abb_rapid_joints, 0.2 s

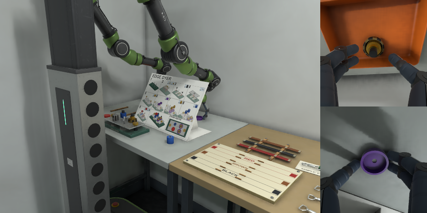R joints 5 25 43 31 -93 48, 541 -204 18, 1 -1 -100, 52 -85 2, 46, tips 0 -32 146, 12 31 147, -12 31 147. L joints -13 25 51 -39 -78 -82, 605 164 65, -1 -4 -100, 25 97 -4, 51, tips 0 35 145, 12 -33 146, -12 -33 147. Torso joints 791. Base. Camera -686 -1025 500, 71 65 -28, 68 -74 -1
T_ROB_R: MoveAbsJ [4.7,24.8,43.0,30.8,-92.6,48.5], vmax, fine, tool0;
T_ROB_R: g_MoveTo 46.3;
T_ROB_R: Set_thumb [0.0,-32.3,145.7];
T_ROB_R: Set_index [11.5,31.1,146.8];
T_ROB_R: Set_middle [-11.5,31.0,146.8];
T_ROB_L: MoveAbsJ [-13.0,25.5,50.8,-38.8,-78.2,-82.3], vmax, fine, tool0;
T_ROB_L: g_MoveTo 50.8;
T_ROB_L: Set_thumb [0.0,34.7,145.0];
T_ROB_L: Set_index [11.5,-33.2,146.3];
T_ROB_L: Set_middle [-11.5,-33.2,146.6];
Set_torso [790.5];
Set_base [0.0,0.0,0.0];

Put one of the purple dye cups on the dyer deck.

T_ROB_R: MoveAbsJ [4.7,24.7,43.1,30.8,-92.7,48.4], vmax, fine, tool0;
T_ROB_R: g_MoveTo 39.3;
T_ROB_R: Set_thumb [0.0,-29.8,145.8];
T_ROB_R: Set_index [11.5,28.7,146.8];
T_ROB_R: Set_middle [-11.5,28.7,146.8];
T_ROB_L: g_MoveTo 51.3;
T_ROB_L: Set_thumb [0.0,34.2,145.1];
T_ROB_L: Set_index [11.5,-33.2,146.4];
T_ROB_L: Set_middle [-11.5,-33.2,146.7];
Set_base [0.2,0.1,0.0];
